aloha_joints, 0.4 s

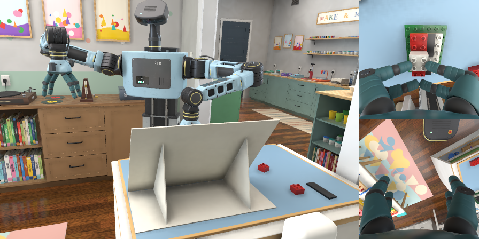R joints 126 64 -109 110 -71 98 135, 427 -280 272, 0 0 -100, 0 100 0, 112, tips 19 -66 131, 19 66 131, -19 66 131, -19 -66 131. L joints 92 64 -107 119 -97 76 -20, 405 241 68, 0 0 -100, 23 -97 0, 20, tips 19 17 109, 19 -19 109, -19 -7 105, -19 8 105. Torso joints 710. Base. Camera 1323 350 460, -95 -16 -27, -17 98 3
[1.603, 1.114, -1.868, 2.082, -1.694, 1.328, -0.357, 0.18, 0.019, 0.017, 0.109, 0.019, -0.019, 0.109, -0.019, -0.007, 0.105, -0.019, 0.008, 0.105, 2.192, 1.123, -1.899, 1.924, -1.245, 1.705, 2.350, 1.00, 0.019, -0.066, 0.131, 0.019, 0.066, 0.131, -0.019, 0.066, 0.131, -0.019, -0.066, 0.131, 0.710, 0.000, 0.000, 0.000]

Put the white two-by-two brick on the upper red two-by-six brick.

[1.586, 1.110, -1.876, 2.076, -1.710, 1.311, -0.358, 0.05, 0.019, 0.011, 0.106, 0.019, -0.010, 0.104, -0.019, -0.008, 0.105, -0.019, 0.008, 0.105, 2.192, 1.121, -1.899, 1.922, -1.245, 1.704, 2.350, 1.00, 0.019, -0.066, 0.131, 0.019, 0.066, 0.131, -0.019, 0.066, 0.131, -0.019, -0.066, 0.131, 0.711, 0.000, 0.000, 0.000]
